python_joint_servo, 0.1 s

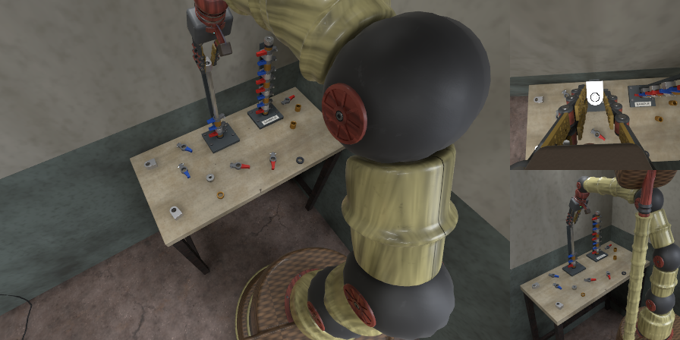R joints -12 1 22 79 3 52 -5, 682 150 1070, 42 12 -90, 28 -96 0, 28. Torso joints 25. Base. Camera 43 176 1502, 51 -13 -85, -25 -97 0
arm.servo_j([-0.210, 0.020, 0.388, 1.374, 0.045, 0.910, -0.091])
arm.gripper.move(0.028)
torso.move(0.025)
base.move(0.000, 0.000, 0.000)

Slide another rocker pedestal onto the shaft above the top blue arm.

arm.servo_j([-0.210, 0.011, 0.424, 1.416, 0.047, 0.841, -0.095])
arm.gripper.move(0.017)
